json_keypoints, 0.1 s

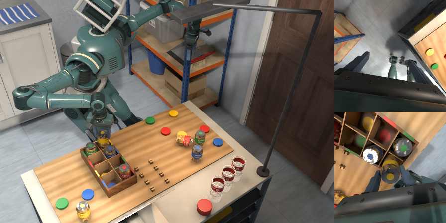R 230 -407 138, 1 0 -100, -99 -16 -1, 51. L 461 264 253, 0 0 -100, 0 -100 0, 110. Base. Camera 842 -1372 1292, -22 71 -67, 94 33 4
{"right": {"points": [229.2, -407.2, 258.2, 265.1, -401.5, 138.4, 194.9, -413.2, 137.9]}, "left": {"points": [460.9, 264.1, 372.5, 461.1, 199.0, 252.6, 460.8, 329.0, 252.5]}, "base": [0.0, 0.0, 0.000]}

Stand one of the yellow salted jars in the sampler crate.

{"right": {"points": [229.6, -407.1, 228.3, 264.5, -401.8, 108.5, 196.5, -413.2, 108.0]}, "left": {"points": [460.9, 264.1, 372.4, 461.1, 199.1, 252.5, 460.8, 329.1, 252.4]}, "base": [0.1, 0.0, 0.000]}
